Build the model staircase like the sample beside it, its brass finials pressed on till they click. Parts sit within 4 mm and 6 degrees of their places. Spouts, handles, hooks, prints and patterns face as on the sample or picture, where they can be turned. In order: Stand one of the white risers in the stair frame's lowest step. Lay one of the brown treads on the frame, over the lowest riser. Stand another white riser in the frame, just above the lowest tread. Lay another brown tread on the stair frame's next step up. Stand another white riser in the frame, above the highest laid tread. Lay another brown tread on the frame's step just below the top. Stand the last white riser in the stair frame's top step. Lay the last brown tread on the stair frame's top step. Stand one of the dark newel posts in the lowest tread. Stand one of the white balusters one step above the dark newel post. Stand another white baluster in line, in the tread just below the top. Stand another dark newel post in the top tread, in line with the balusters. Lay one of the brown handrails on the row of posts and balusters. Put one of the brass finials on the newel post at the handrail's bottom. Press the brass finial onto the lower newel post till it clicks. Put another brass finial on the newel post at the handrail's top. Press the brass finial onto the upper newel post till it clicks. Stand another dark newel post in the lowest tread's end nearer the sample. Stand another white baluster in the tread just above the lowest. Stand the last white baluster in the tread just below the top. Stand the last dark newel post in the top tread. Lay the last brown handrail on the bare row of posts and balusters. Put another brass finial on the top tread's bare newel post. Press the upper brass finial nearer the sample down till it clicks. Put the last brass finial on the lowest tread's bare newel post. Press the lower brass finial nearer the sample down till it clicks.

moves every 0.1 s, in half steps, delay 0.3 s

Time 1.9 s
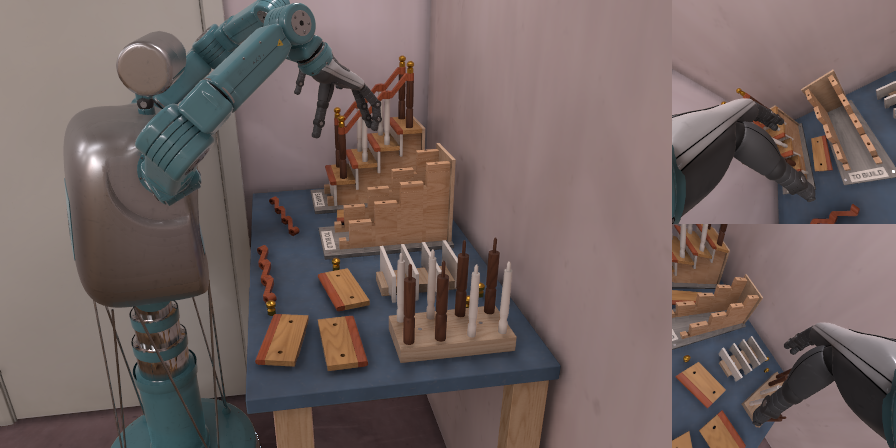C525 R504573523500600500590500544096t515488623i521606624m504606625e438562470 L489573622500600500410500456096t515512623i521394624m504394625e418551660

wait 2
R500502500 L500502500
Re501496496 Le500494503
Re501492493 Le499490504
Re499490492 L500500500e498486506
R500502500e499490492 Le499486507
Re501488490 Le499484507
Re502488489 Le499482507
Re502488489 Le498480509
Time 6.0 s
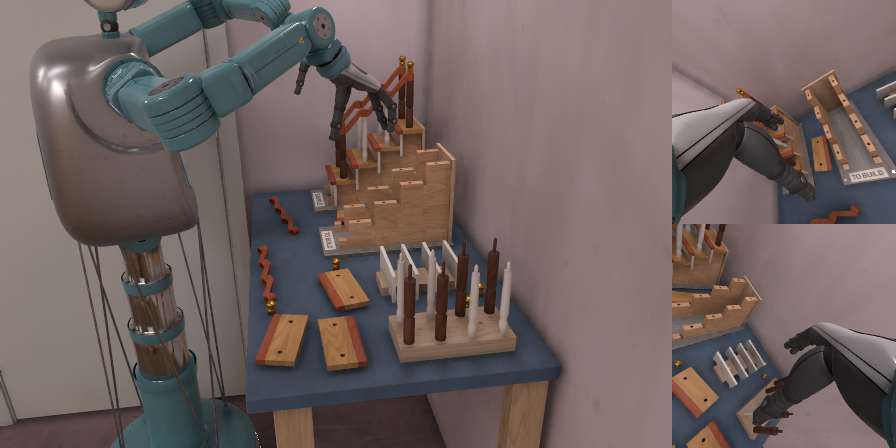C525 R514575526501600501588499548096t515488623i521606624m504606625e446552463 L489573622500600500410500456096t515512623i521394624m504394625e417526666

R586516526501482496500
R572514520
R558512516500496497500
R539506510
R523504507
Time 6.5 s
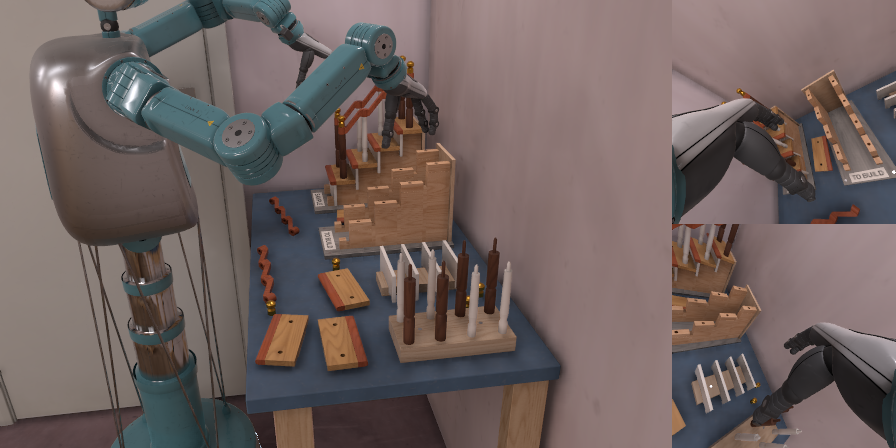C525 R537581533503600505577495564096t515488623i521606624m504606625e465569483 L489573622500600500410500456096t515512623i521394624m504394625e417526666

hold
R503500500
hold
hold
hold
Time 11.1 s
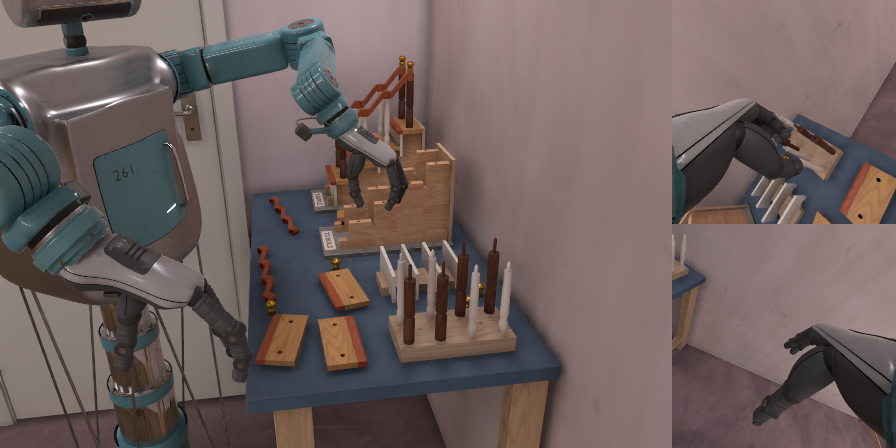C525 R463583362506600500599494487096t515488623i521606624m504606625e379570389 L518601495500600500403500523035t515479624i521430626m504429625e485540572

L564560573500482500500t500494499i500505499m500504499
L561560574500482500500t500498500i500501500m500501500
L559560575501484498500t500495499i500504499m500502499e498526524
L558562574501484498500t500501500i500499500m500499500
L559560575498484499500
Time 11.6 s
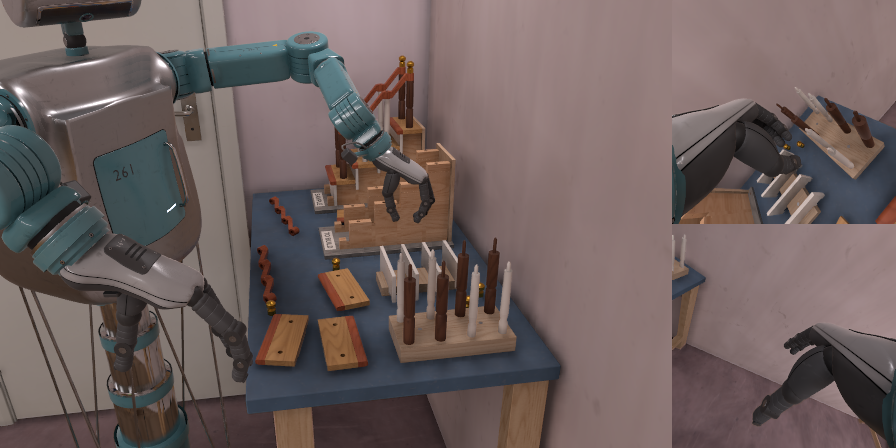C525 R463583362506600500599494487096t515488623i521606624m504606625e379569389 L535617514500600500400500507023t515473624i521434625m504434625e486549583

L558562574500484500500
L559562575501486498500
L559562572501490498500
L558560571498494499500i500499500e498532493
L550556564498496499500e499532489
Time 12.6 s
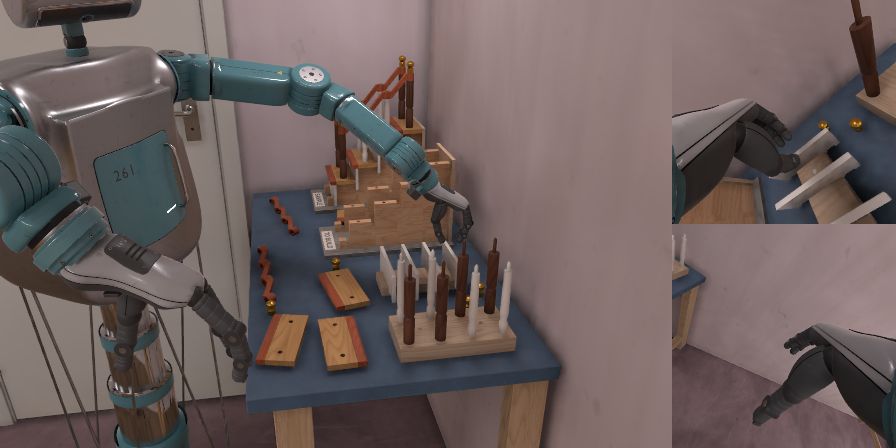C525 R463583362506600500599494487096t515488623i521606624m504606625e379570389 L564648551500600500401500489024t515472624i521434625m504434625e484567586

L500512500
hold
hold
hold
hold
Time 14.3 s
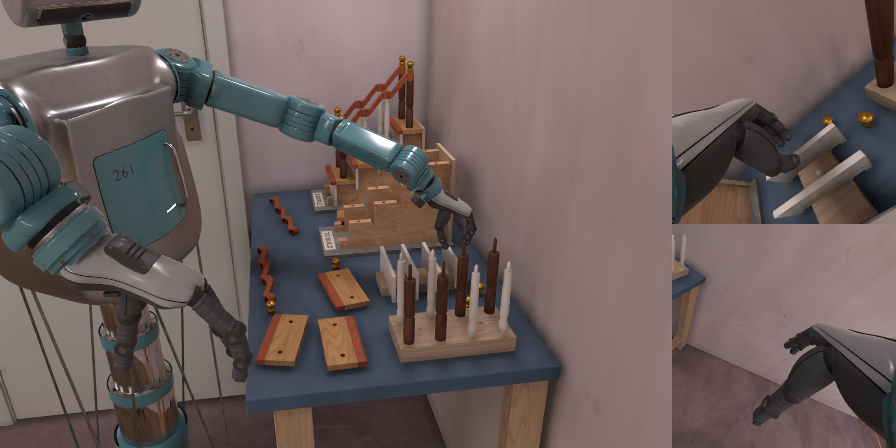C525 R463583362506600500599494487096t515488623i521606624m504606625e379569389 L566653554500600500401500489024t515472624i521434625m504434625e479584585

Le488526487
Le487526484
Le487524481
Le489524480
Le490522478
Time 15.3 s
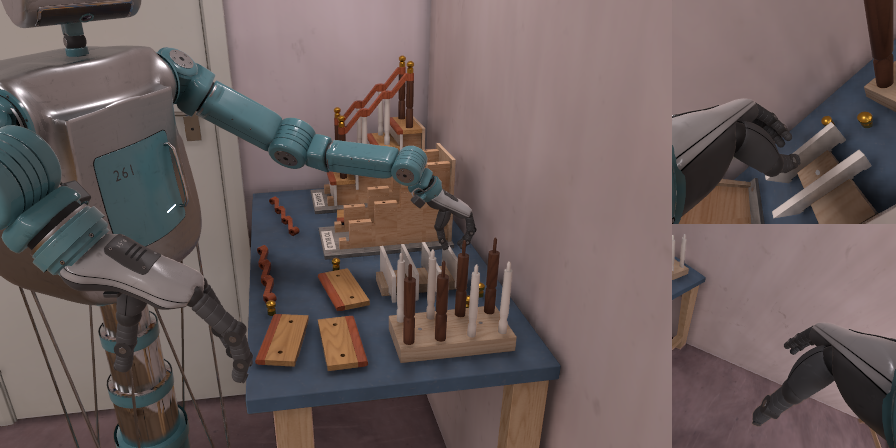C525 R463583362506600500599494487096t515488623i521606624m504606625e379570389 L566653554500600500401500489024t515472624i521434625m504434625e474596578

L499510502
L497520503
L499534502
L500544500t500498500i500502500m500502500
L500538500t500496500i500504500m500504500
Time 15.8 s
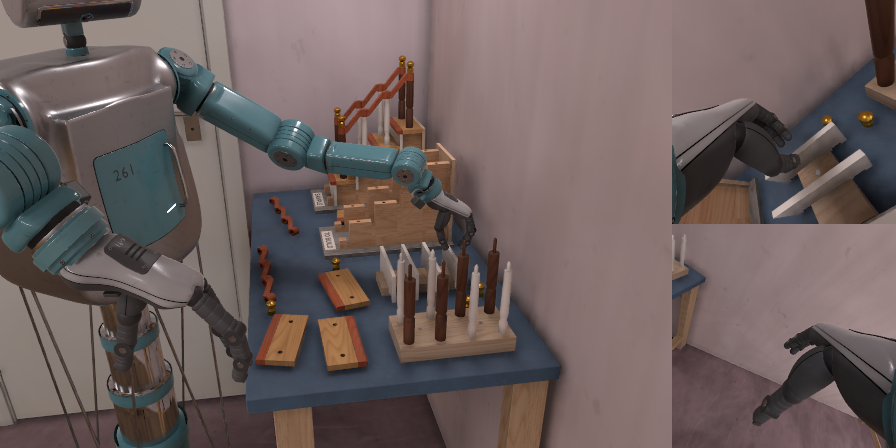C525 R463583362506600500599494487096t515488623i521606624m504606625e379570389 L565654554500600500401500489024t515472624i521434625m504434625e473597577

L500526500
L500512500t500497500i500504500m500504500
Lt500497500i500504500m500504500
Lt500497500i500504500m500504500
Lt500497500i500504500m500504500
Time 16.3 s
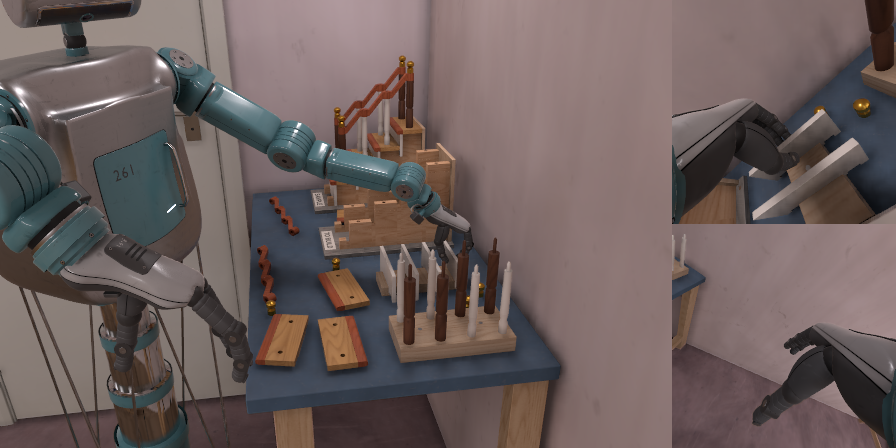C525 R463583362506600500599494487096t515488623i521606624m504606625e379570389 L565663554500600500401500489017t515469624i521437625m504438625e473597573

Lt500497500i500504500m500504500
Lt499497500i500504500m500504500
Lt499497500i500505500m500504500
Lt500501500i500505500m500499500
Lt501495499i500503499m500501499
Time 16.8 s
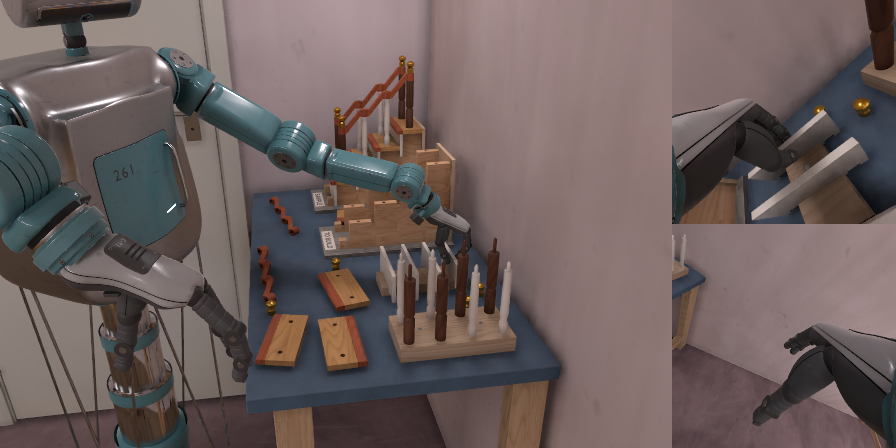C525 R463583362506600500599494487096t515488623i521606624m504606625e379570389 L565663554501600500401501489007t516465624i521443625m504443625e473597573

Lt501489496i499505497m500503498
Lt502483494i499508496m500505498
hold
L500496500t501486495i500510496m500505498
L500486500
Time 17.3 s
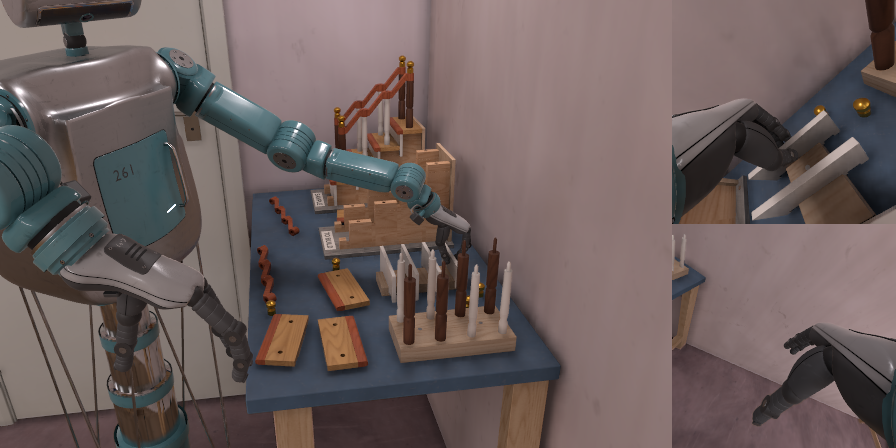C525 R463583362506600500599494487096t515488623i521606624m504606625e379570389 L565663554501600500401501489005t515464624i521445625m504444625e473597573

L500470500
L500448500
L490430505
L474414515
L454412523501502498500
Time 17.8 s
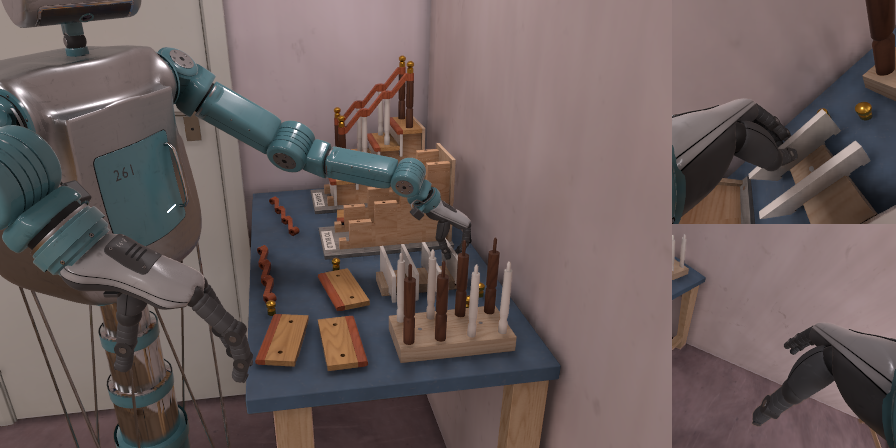C525 R463583362506600500599494487096t515488623i521606624m504606625e379570389 L565658554501600500401501489004t515463624i522445625m504444625e473597575

L436416532
L420428537
L414436542502502501500e457506587
L410446546503502500500
L409454551
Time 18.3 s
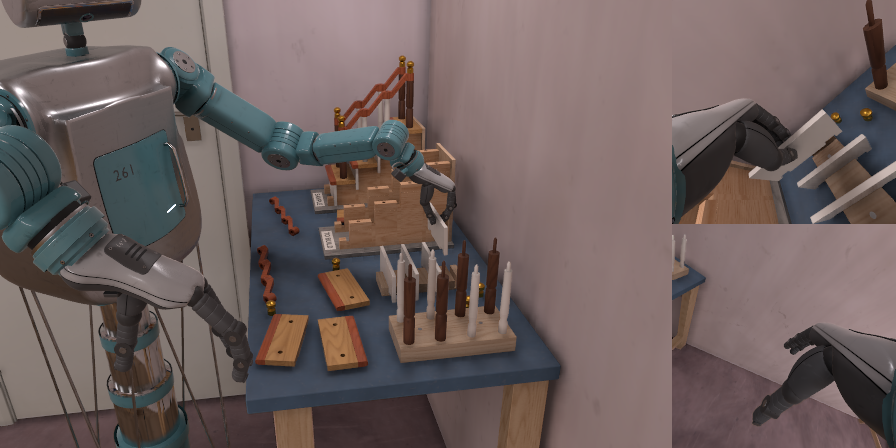C525 R463583362506600500599494487096t515488623i521606624m504606625e379570389 L554637560502600501401502489004t515463624i522445625m504444625e467601590

L406466557500502500500
L408478563
L410492570
L412504575500498503500
L416514576499498504500
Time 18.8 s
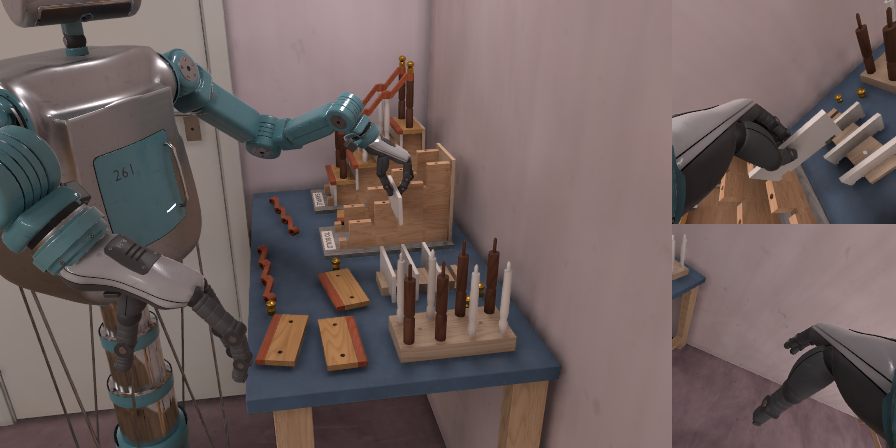C525 R463583362506600500599494487096t515488623i521606624m504606625e379569389 L530625573504600502400504491004t515463624i522445625m504444625e454602613

L421522580499498504500
L427528582499498504500
L429536582
L445550576499496502500m501506497
L467566566
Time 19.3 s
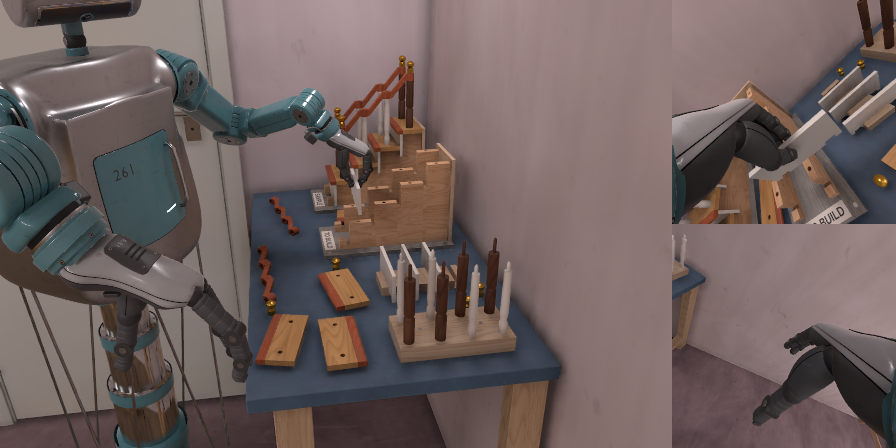C525 R463583362506600500599494487096t515488623i521606624m504606625e379569389 L508627593502600501400502490004t515463624i522445625m504444625e429598631

L489572549500498503500
L509570529
L518556513
L515536505
L508518499
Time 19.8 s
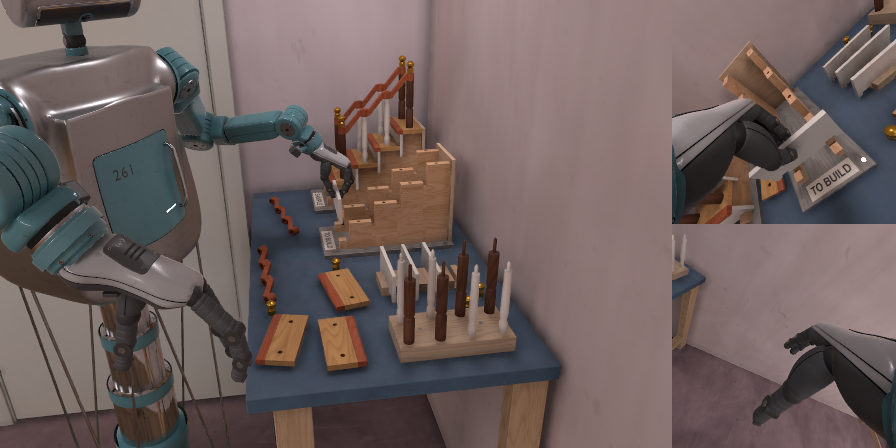C525 R463583362506600500599494487096t515488623i521606624m504606625e379569389 L498642609500600500401500489004t516463624i522445625m505444625e406601632

L503508500
hold
hold
hold
hold
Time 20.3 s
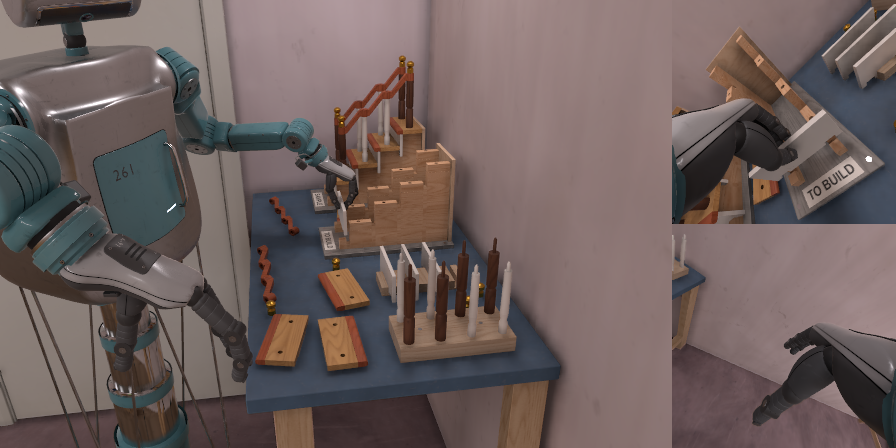C525 R463583362506600500599494487096t515488623i521606624m504606625e379569389 L501650610500600500401500489004t516463624i522445625m505444625e407603630

L506502500502498501500
L511506499
L511512499502498501500
L507516498
L503518500503500500500
L500522500
L500526500500500500500t502486495
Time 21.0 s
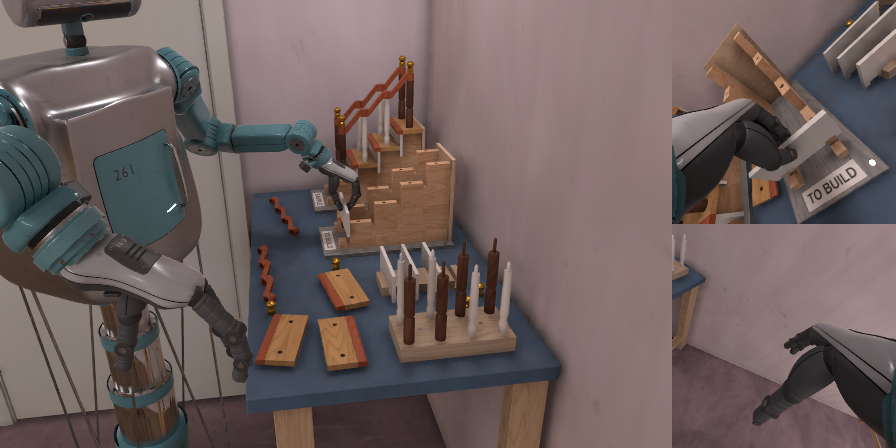C525 R463583362506600500599494487096t515488623i521606624m504606625e379569389 L503651610499600501401499487004t516463624i522445625m505444625e410604630

L500528500
L500526500
L500520500
L500510500
hold
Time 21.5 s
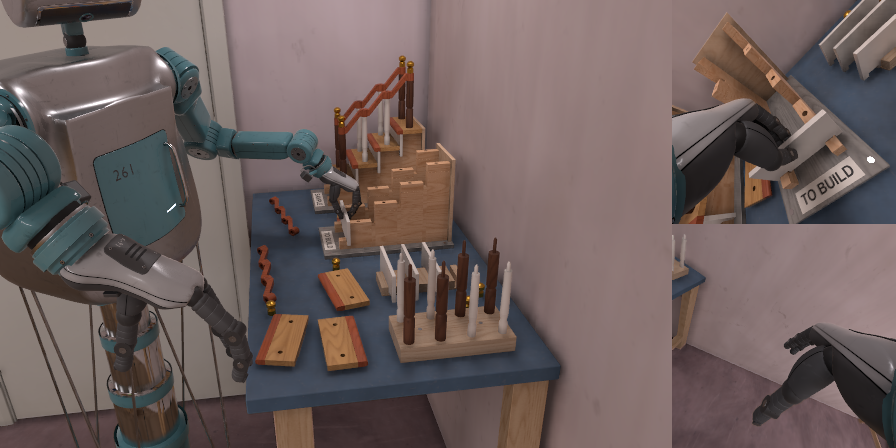C525 R463583362506600500599494487096t515488623i521606624m504606625e379569389 L503658610499600502401499487004t516463624i522445625m505444625e410606628

L500500500
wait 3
L500502500t502490497i499507497m500505498
Lt501496499i499502499m500502499
Lt500501500i500499500m500499500
Lt500501500i500499500m500498500
Lt500502500i501498500m500498500
L500500500t500499500i500501500m500501500
L500492500t500503500i500497500m500497500
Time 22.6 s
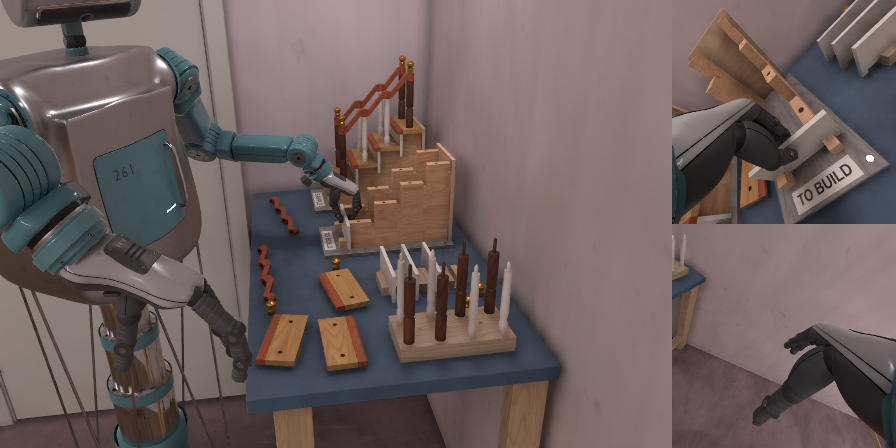C525 R463583362506600500599494487096t515488623i521606624m504606625e379569389 L503660610499600502401499487006t516465624i522444625m505443625e409607627

L501482498t500506500i500493500m500493500
L501464498t500507500i500492500
L501452496t500502500i499497500m500497500
L504448477t500505500i499494500m500495500
L507450456500500503500t500510500i499490500m500490500
L512456428499500504500t500515500i500484500m500485500
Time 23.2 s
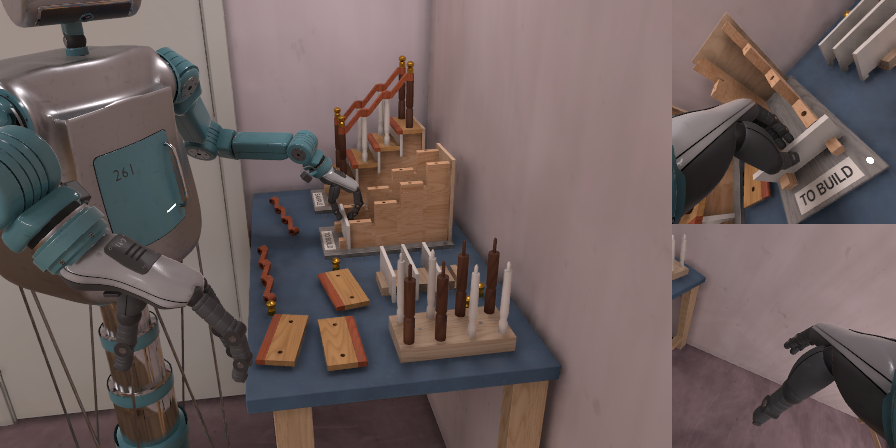C525 R463583362506600500599494487096t515488623i521606624m504606625e379569389 L503656610499600502401499487018t516470624i522438625m505437625e410606628

L513466408498500506500t500518500i500482500m500482500
L515474397498498506500t500519500i500482500m500482500
L513482393496498507500t500519500i500482500m500482500
L512492391496500507500t500518500i500482500m500482500
L512500391496500507500i500488500
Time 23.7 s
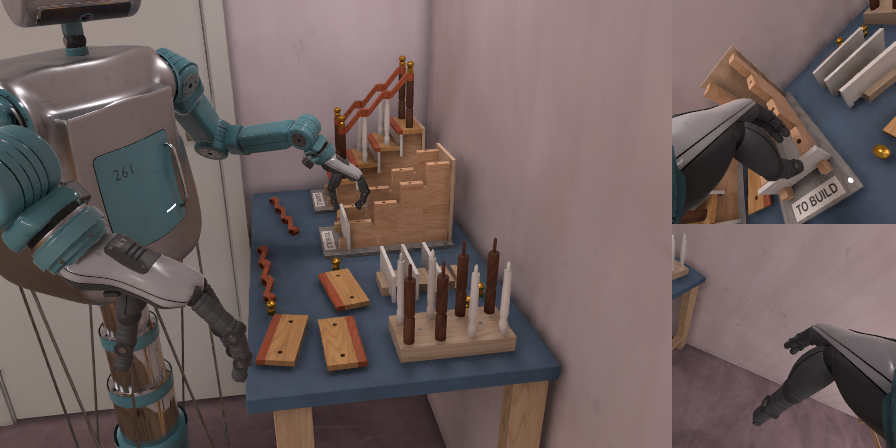C525 R463583362506600500599494487096t515488623i521606624m504606625e379569389 L505644596497600501401497487047t516484624i521422625m505422625e419607627

L509510392496500507500
L505516393495500506500
L502520393
L498524395
L494526394e521520426
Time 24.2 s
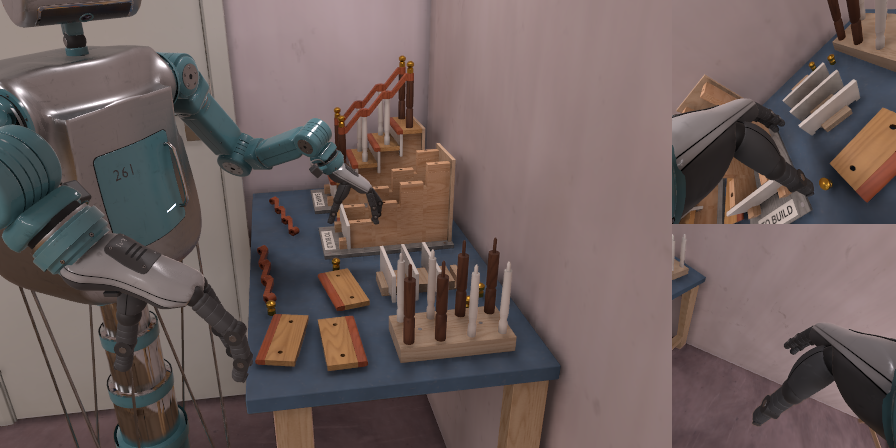C525 R463583362506600500599494487096t515488623i521606624m504606625e379569389 L508643567490599499401490486094t515508624i521398625m504399625e436614611

L491528394500498497500
L488528395501498496500
L485528395500500494500
L482526395501500493500
L481524396501500493500e503504426
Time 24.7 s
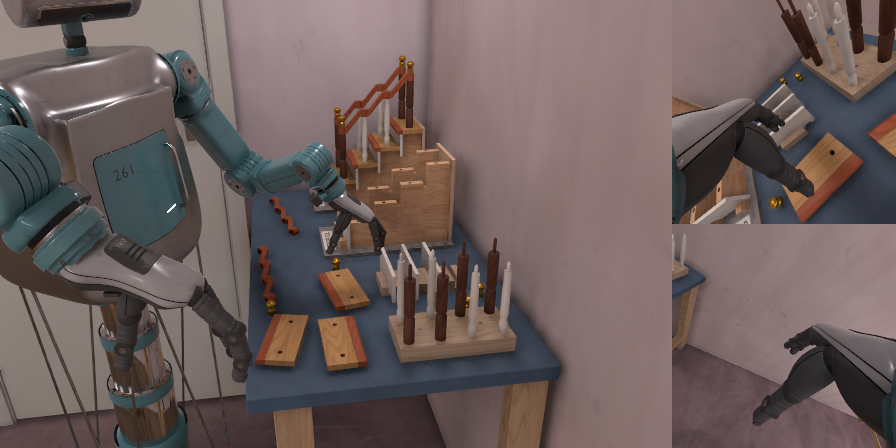C525 R463583362506600500599494487096t515488623i521606624m504606625e379570389 L507649539489599497402489486095t515508624i521398625m504399625e443620591

L481524396501502493500e516494435
L480526401e514490435
L482524411501500496500e504492434
L485520426
L488518447
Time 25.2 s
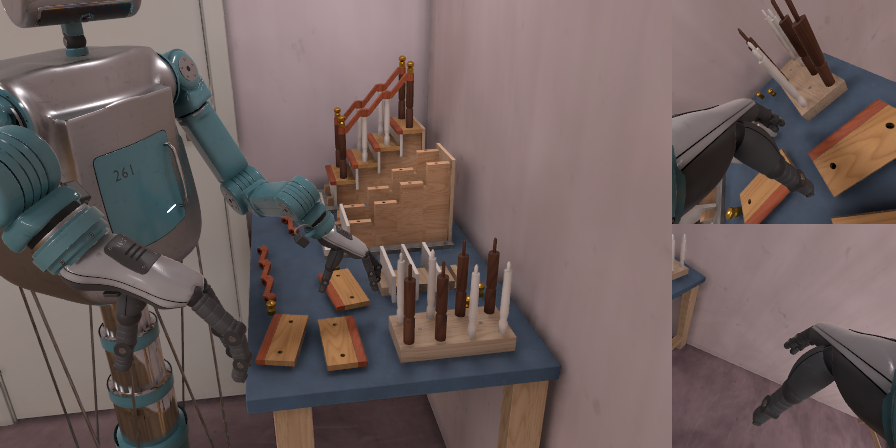C525 R463583362506600500599494487096t515488623i521606624m504606625e379570389 L503656511495600499401495486095t515508624i521398625m504399625e445622571

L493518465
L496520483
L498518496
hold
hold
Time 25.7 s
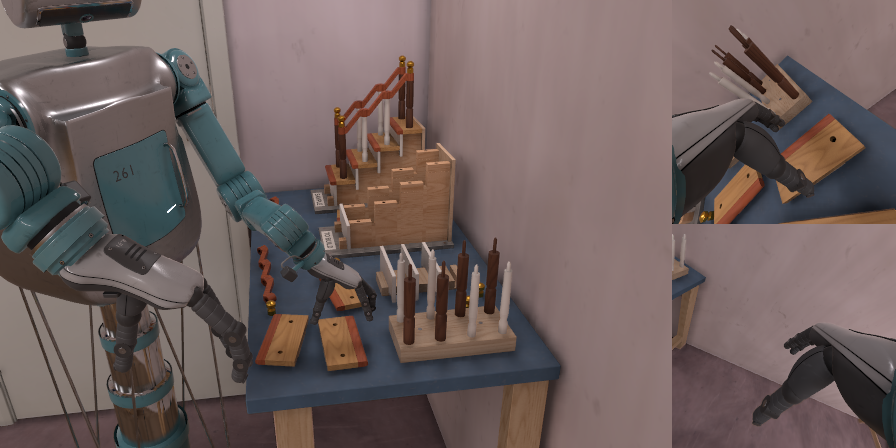C525 R463583362506600500599494487096t515488623i521606624m504606625e379570389 L499661494497600500401497485095t515508624i521398625m504399625e445620556

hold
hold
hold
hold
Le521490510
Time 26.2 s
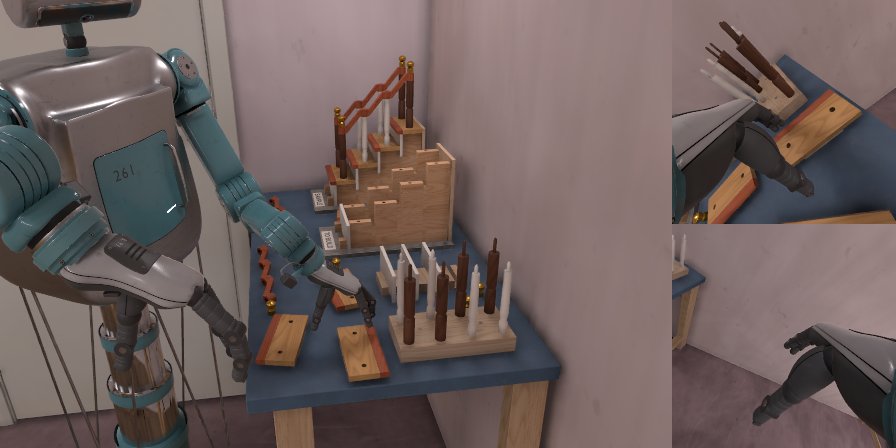C525 R463583362506600500599494487096t515488623i521606624m504606625e379570389 L499664493497600499401497486095t515508624i521398625m504399625e444620556

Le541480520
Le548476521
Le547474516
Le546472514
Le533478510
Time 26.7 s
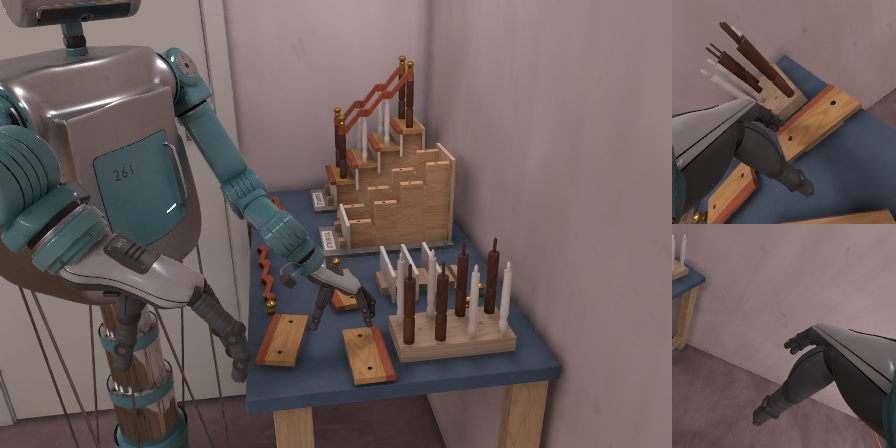C525 R463583362506600500599494487096t515488623i521606624m504606625e379569389 L499664493497600499401497486095t515508624i521398625m504399625e448618558

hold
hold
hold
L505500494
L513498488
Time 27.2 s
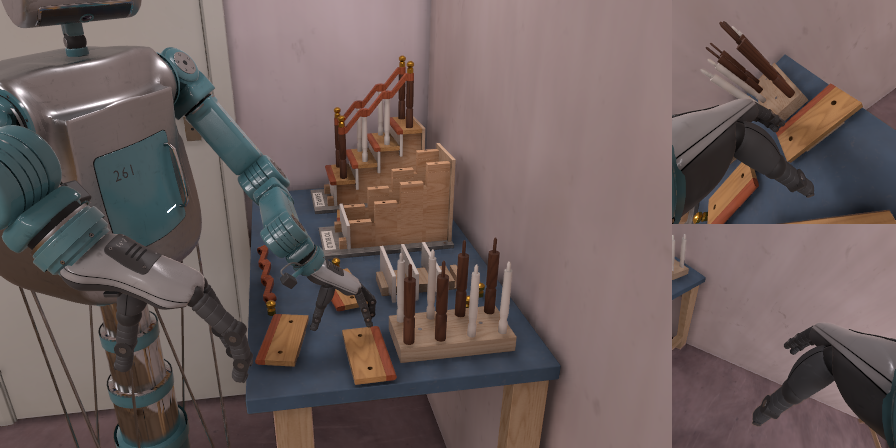C525 R463583362506600500599494487096t515488623i521606624m504606625e379570389 L499664493497600499401497485095t515508624i521398625m504399625e457613561

L525492480498500499500
L535488469497500497500
L543486463498502499500
L544486464
L535496472502502501500
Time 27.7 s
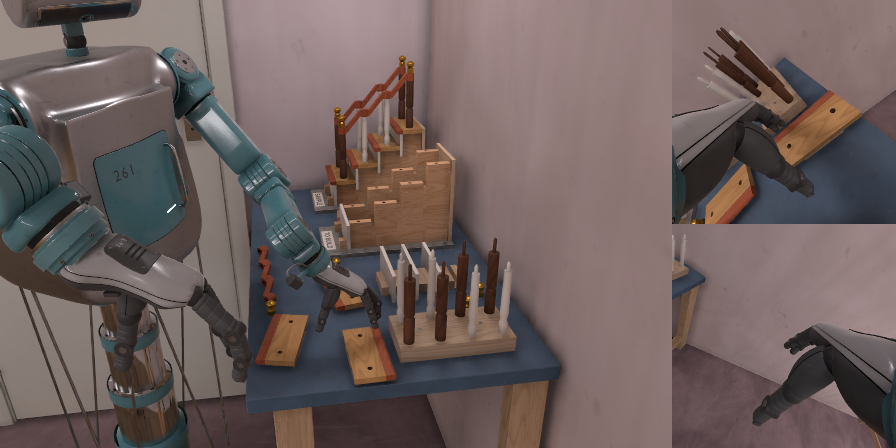C525 R463583362506600500599494487096t515488623i521606624m504606625e379570389 L503663490497600499401497485095t515508624i521398625m504399625e458612558

L523508483502500501500
L512514492
L504514498
L500510500
hold
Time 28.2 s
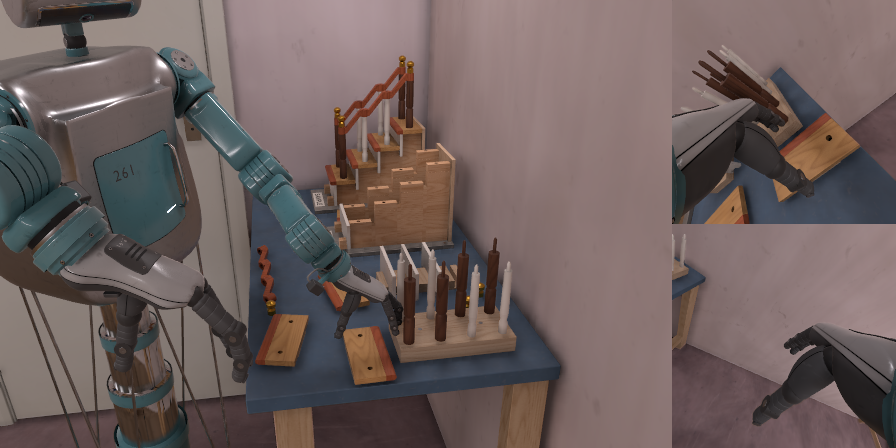C525 R463583362506600500599494487096t515488623i521606624m504606625e379570389 L512662483496600500401496486095t515508624i521398625m504399625e460606548

hold
hold
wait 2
Le491506498
hold
hold
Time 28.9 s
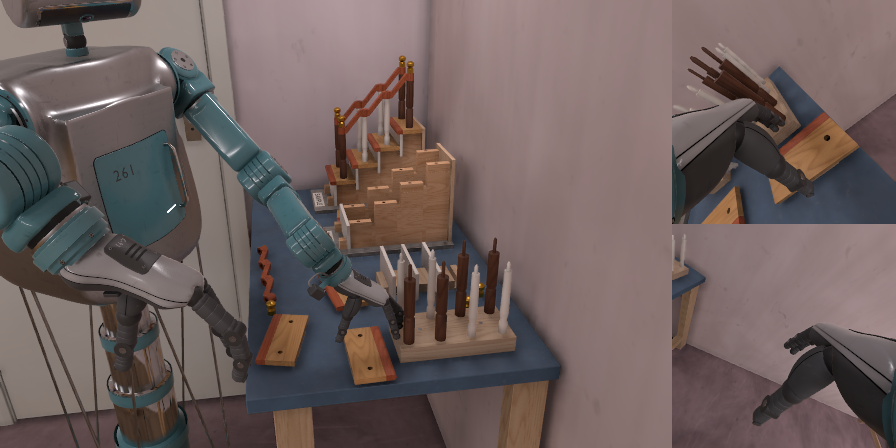C525 R463583362506600500599494487096t515488623i521606624m504606625e379570389 L512664483497600499401497486095t515508624i521398625m504399625e460606547

hold
L491502498499500502500t500504499i500496499m500495500
L481504497499500504500
L471508496500500506500
L463510494499500507500
L457512495498500509500
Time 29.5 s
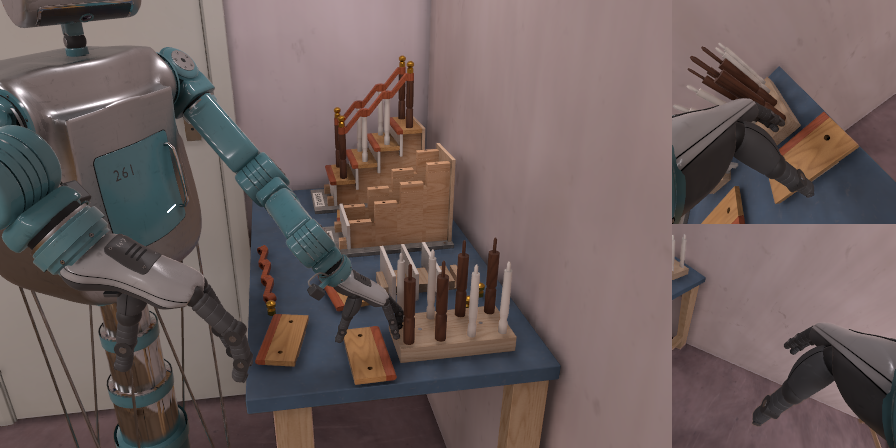C525 R463583362506600500599494487096t515488623i521606624m504606625e379570389 L511664482496600499401496486096t515509624i521398625m504398625e459607547

L461512496501500508500
L473514498500502506500
L486516498
L493516499500500503500
L493514499
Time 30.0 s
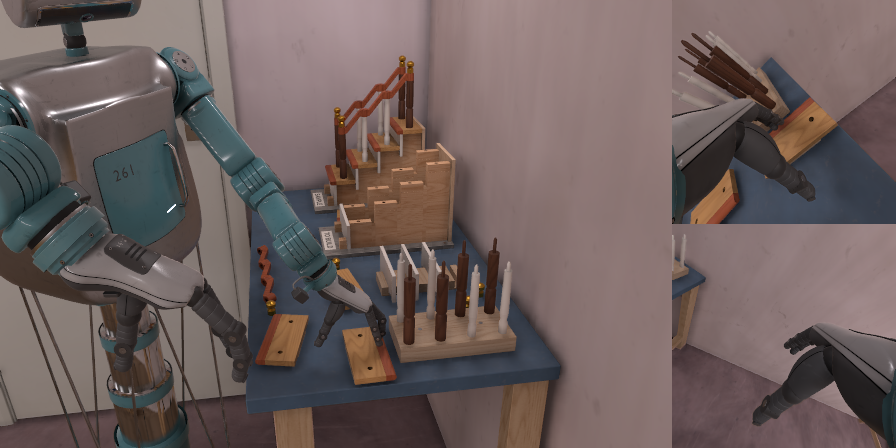C525 R463583362506600500599494487096t515488623i521606624m504606625e379570389 L502666481490599498401490486096t515512623i521395624m504394625e455610547

L487510500
L483510498
L480508499
L477506499m500505502
L482502500m500506502
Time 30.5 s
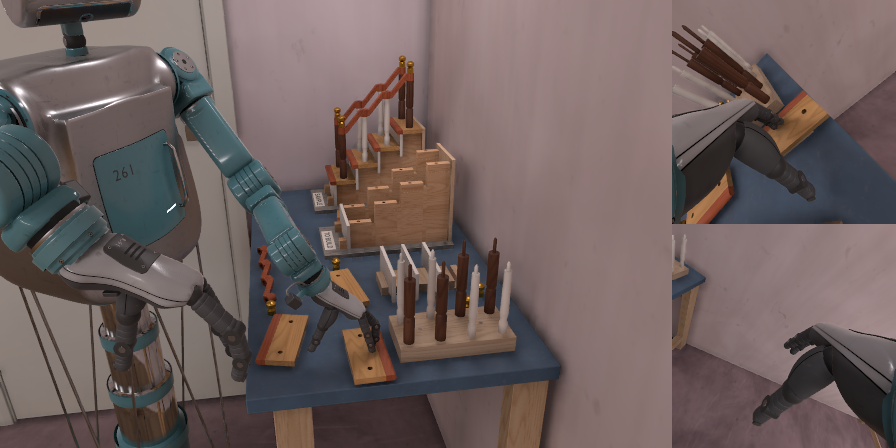C525 R463583362506600500599494487096t515488623i521606624m504606625e379570389 L499669481489599499401489487096t515512623i521395624m504391624e454611547

L489496501500500503500m500507503
L504496501500500500500m500506502
L517496502500500497500m500504501
L529498504501500496500m500500499
L533500505500500494500m500498499
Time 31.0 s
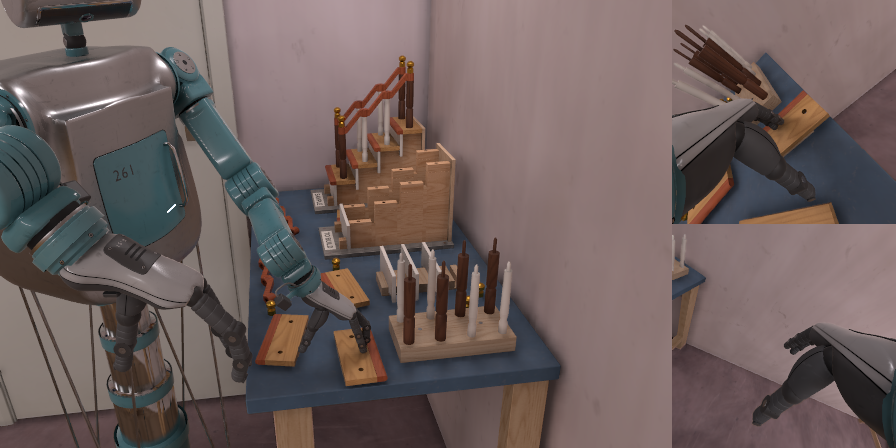C525 R463583362506600500599494487096t515488623i521606624m504606625e379570389 L494669480489599499401489487096t515512623i521395624m504393626e452612548

L536502504501500493500m500497499
L534502506501500493500
L529502504500500494500
L523500504500500494500
L511500502
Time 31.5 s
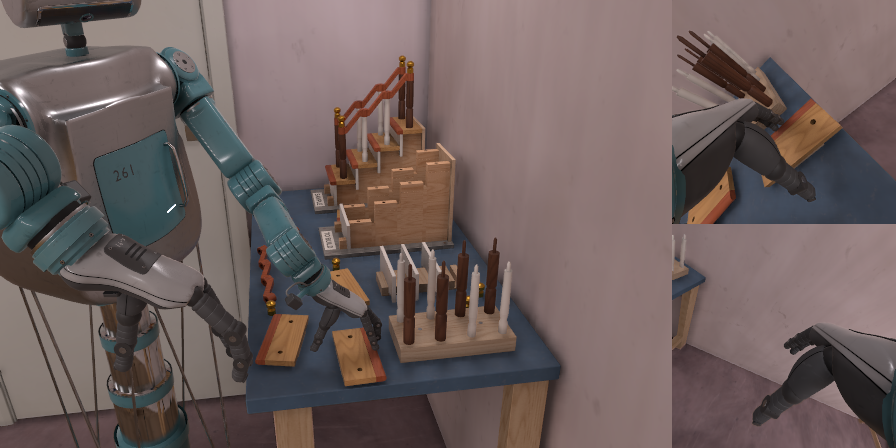C525 R463583362506600500599494487096t515488623i521606624m504606625e379570389 L502668481493600499401493487096t515512623i521395624m504395626e454611547

hold
hold
L500500500
hold
hold
hold
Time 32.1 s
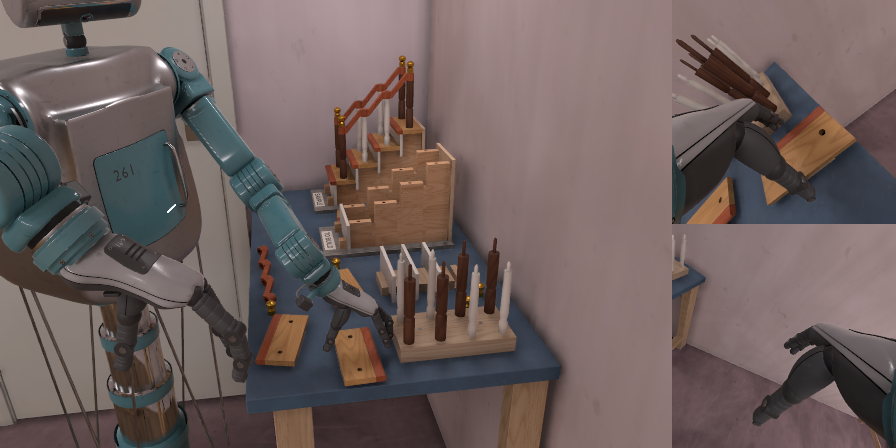C525 R463583362506600500599494487096t515488623i521606624m504606625e379570389 L507669482497600499401497487096t515512623i521395624m504394625e455610547

L500506500500498500500
L500512500
L500516500500498500500e505494494
L500518500502498501500t500498501i500505501m500503500e508492494
L501516498t500496501i500507501m500505500e502494494
L500514497t500495501i500507501
L500508500t500494501i500505500m500505500
Lt500494501i500505500m500505500
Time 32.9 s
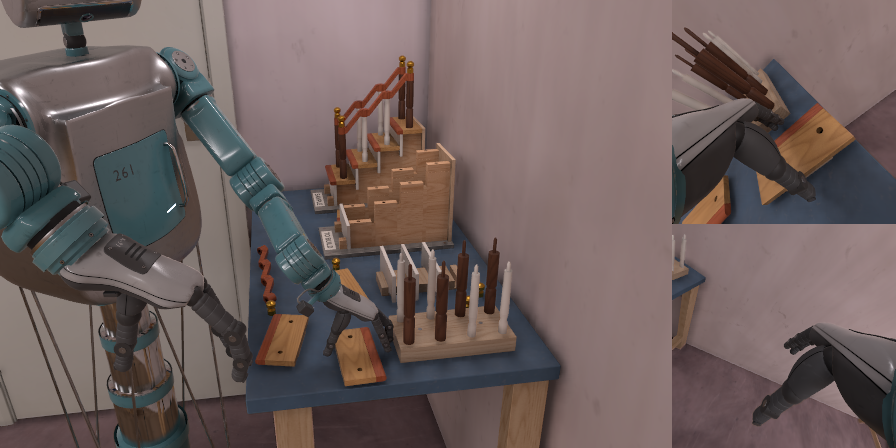C525 R463583362506600500599494487096t515488623i521606624m504606625e379570389 L507672482497600500401497485096t515512623i521396625m504395625e456609546

Li500504500m500505500
Li500505500m500505500
Li500505500m500505500
Lt499500499m500505500
Lt499498499i500505500m500505500
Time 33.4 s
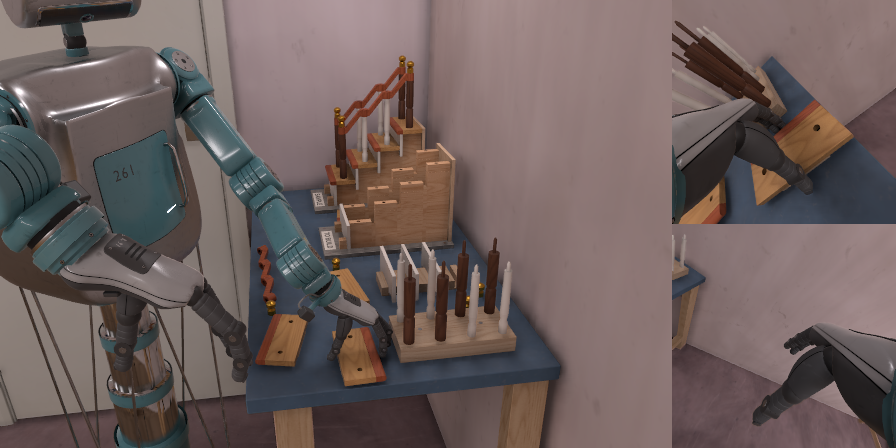C525 R463583362506600500599494487096t515488623i521606624m504606625e379570389 L507674482496600500401496485085t516504625i521406625m504403625e456608545

Li500505500m500505500
Lt500502500i500499500m500505500
Li500499500m500505500
Lt501494501i500503500m500501500
Lt501482501i500510500m500502500
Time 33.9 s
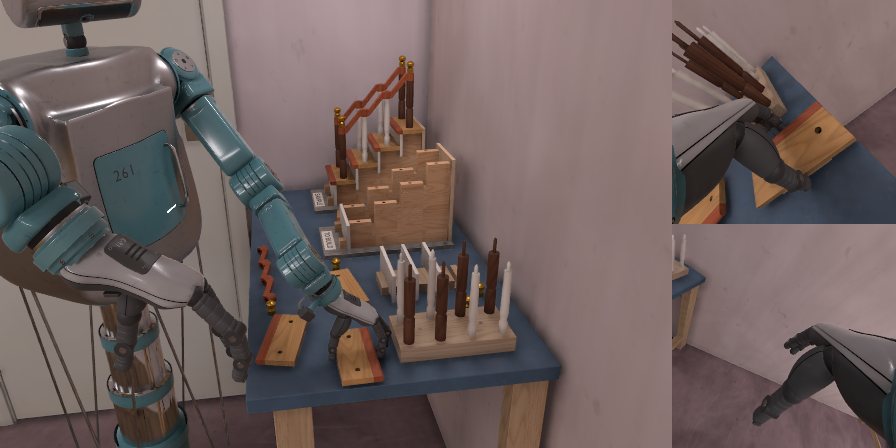C525 R463583362506600500599494487096t515488623i521606624m504606625e379570389 L507674482496600500401496485077t515502624i521411625m504410625e455609545

Lt501473500i500515499m500505499
Lt500473499i500517499m500508499
L500498500m500509499
L500488500
L500476500t501476500
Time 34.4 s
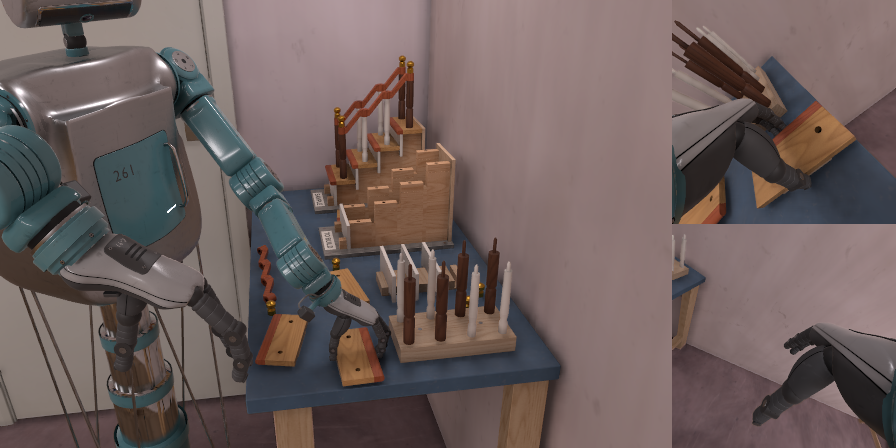C525 R463583362506600500599494487096t515488623i521606624m504606625e379570389 L507674482496600500401496485074t515500625i521412625m504411625e455609545

L500458503
L498438509500504500500
L493420526500514500500
L491412545500526500500e531500580
L490414563502540501500e536494602
